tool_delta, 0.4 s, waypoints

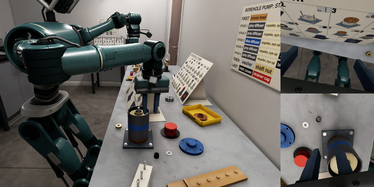R 40 281 547, -1 100 0, -98 -1 -19, 28. L -33 176 951, 0 100 0, 1 0 -100, 110. Base. Camera 457, 1 37 93, 100 -1 0

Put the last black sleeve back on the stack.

R546480586500500515500 L500500500 B500500500
